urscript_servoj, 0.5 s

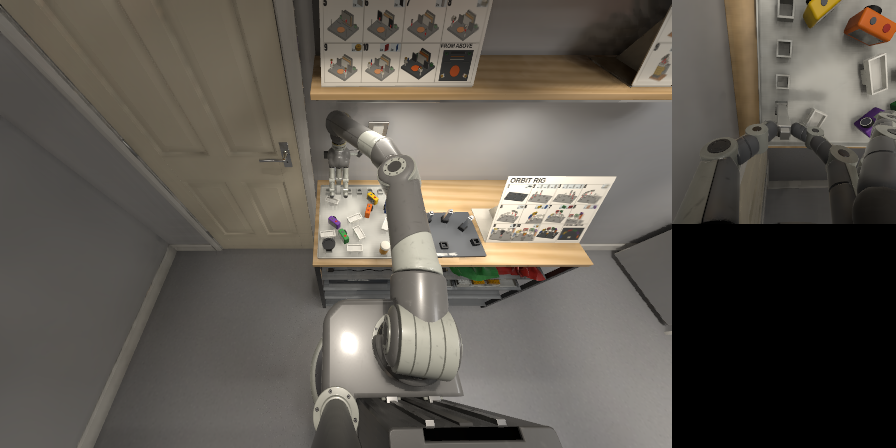R joints 8 84 63 41 145 -97 58, 789 135 108, -6 0 -100, -100 1 6, 15, tips 0 -20 176, 30 121 160, 0 18 178, -30 121 160. Torso joints 880. Base. Camera 10 156 897, 55 -1 -84, -1 -100 0
servoj([0.1442, 1.4593, 1.1068, 0.7222, 2.5392, -1.6884, 1.0208])
rq_move(229)
set_thumb([0.000, -0.020, 0.176])
set_index([0.030, 0.121, 0.160])
set_middle([0.000, 0.018, 0.178])
set_ring([-0.030, 0.121, 0.160])
set_torso([0.880])
set_base([0.000, 0.000, 0.0000])

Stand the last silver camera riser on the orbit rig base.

servoj([0.1496, 1.4492, 1.1079, 0.7348, 2.5443, -1.6927, 1.0279])
rq_move(255)
set_thumb([0.000, -0.003, 0.168])
set_index([0.030, 0.111, 0.169])
set_middle([0.000, -0.009, 0.165])
set_ring([-0.030, 0.111, 0.169])
set_base([0.000, 0.000, -0.0001])
